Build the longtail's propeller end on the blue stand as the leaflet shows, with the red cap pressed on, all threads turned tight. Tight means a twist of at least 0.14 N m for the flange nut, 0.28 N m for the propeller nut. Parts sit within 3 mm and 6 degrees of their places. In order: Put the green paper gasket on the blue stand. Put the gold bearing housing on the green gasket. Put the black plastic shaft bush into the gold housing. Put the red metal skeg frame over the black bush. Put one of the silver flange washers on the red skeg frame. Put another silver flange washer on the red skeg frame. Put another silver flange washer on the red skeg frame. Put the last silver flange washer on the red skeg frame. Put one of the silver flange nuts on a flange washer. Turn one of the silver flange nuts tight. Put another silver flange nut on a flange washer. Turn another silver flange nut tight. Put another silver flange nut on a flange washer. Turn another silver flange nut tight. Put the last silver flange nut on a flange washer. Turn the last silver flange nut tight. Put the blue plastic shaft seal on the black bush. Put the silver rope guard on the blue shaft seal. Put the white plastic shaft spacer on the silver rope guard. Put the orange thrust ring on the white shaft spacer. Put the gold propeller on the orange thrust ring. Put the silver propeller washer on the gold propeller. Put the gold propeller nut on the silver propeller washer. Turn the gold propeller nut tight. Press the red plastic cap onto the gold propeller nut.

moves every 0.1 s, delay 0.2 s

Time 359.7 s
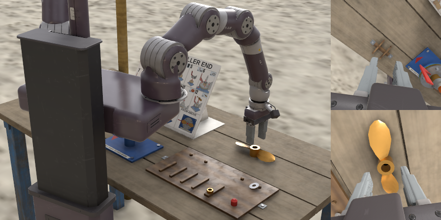C525 R583722664500600500576500565053e555604639 L413659736500600500597500476030e415554685

R499528499
R499523499
R500513499
R500504499
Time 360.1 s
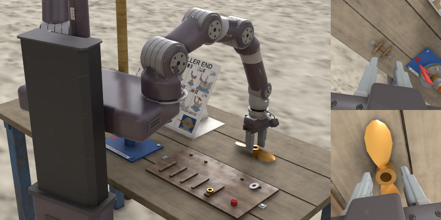C525 R583733664500600500576500565053e556614640 L413659736500600500597500476030e415554685

hold
hold
R500499499500501500460
R500499499500501500460
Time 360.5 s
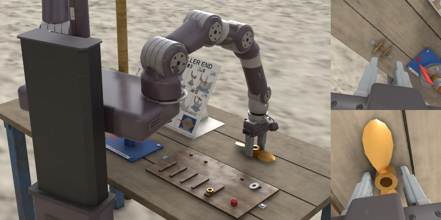C525 R583733664500600500576500565053e556615640 L413659736500600500597500476030e415554685

R500499499500500500460
hold
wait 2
R496486500
R490472502
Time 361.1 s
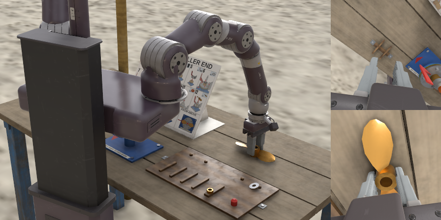C525 R583733664500600500576500564036e556615639 L413659736500600500597500476030e415554685

R472464506
R453463509500499500500
R443464512500498500500
R441465513
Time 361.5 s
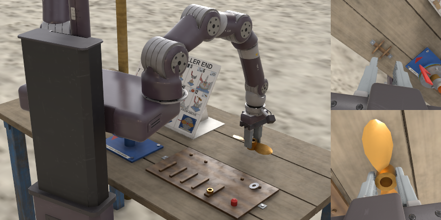C525 R575723666501600500576499565036e549601642 L413659736500600500597500476030e415554685

R441466512500499501500
R442466511500498501500
R442467511
R441467512500499501500
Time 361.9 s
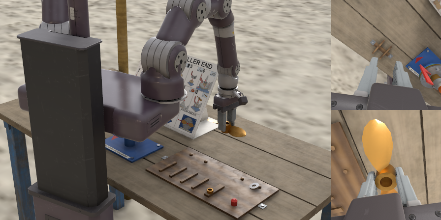C525 R550708671501600500575499566036e533585646 L413659736500600500597500476030e415554685

R440467512500499501500
R440468512500498501500
R441469512
R440469512501499501500
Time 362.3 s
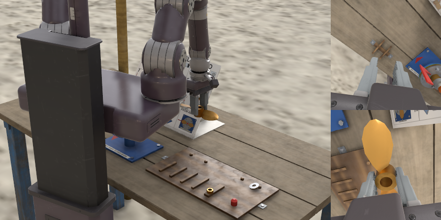C525 R523693677502600500573498568036e514573646 L413659736500600500597500476030e415554685

R440469512501499502500
R439471511500498502500
R439472512
R440473512500498501500
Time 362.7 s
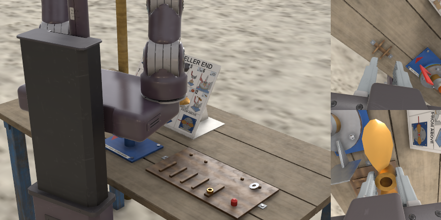C525 R498681683501600501572498569036e499566643 L413659736500600500597500476030e415554685

R446476511
R455481508
R473488504
hold
